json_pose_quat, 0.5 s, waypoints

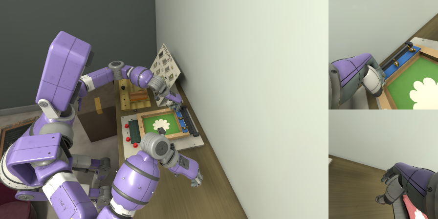R 553 -328 190, -1 0 -100, 91 -41 -1, 46, tips 15 17 125, 21 77 126, 4 77 126, -13 77 122. L 645 123 70, 2 -1 -100, -98 18 -2, 0, tips 21 -44 80, 15 -61 127, 6 -44 74, -10 -40 66. Base. Camera 413 -584 822, 16 69 -71, 97 -23 0
{"right": {"position": [0.553, -0.328, 0.190], "rotation": [0.003, -0.841, -0.542, 0.001], "gripper": 0.046, "thumb": [0.015, 0.017, 0.125], "index": [0.021, 0.077, 0.126], "middle": [0.004, 0.077, 0.126], "ring": [-0.013, 0.077, 0.122]}, "left": {"position": [0.645, 0.123, 0.070], "rotation": [0.002, -0.641, 0.767, -0.010], "gripper": 0.000, "thumb": [0.021, -0.044, 0.080], "index": [0.015, -0.061, 0.127], "middle": [0.006, -0.044, 0.074], "ring": [-0.010, -0.040, 0.066]}, "base": [0.000, 0.000, 0.000]}

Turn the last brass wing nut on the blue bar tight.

{"right": {"position": [0.551, -0.327, 0.192], "rotation": [0.001, -0.841, -0.542, 0.001], "thumb": [0.015, 0.016, 0.125], "middle": [0.004, 0.078, 0.126], "ring": [-0.013, 0.076, 0.122]}, "left": {"position": [0.638, 0.140, 0.068], "rotation": [0.000, -0.643, 0.765, -0.003], "index": [0.022, -0.025, 0.113], "middle": [0.006, -0.044, 0.075]}, "base": [0.000, 0.000, -0.001]}
